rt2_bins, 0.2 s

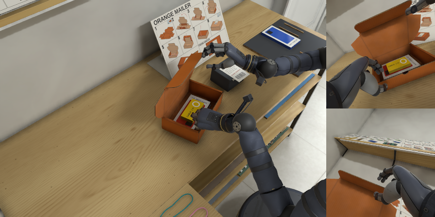R 590 -101 1115, 86 32 -41, 44 -4 90, 36, tips 15 21 124, 24 72 125, 6 72 125, -10 41 65, -22 39 60. L 524 49 950, 22 -30 -93, -98 -2 -22, 36, tips 15 -21 124, 23 -72 125, 7 -72 125, -10 -40 66, -21 -39 59. Base. Camera 347 742 1855, 29 -58 -76, -89 -45 0

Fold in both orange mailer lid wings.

0 123 111 127 141 148 129 160 128 128 128 128 128 128 128 128 128 128 128 128 128 128 128 138 152 147 108 132 135 159 128 128 128 128 128 128 128 128 128 128 128 128 128 128 128 128 128 128
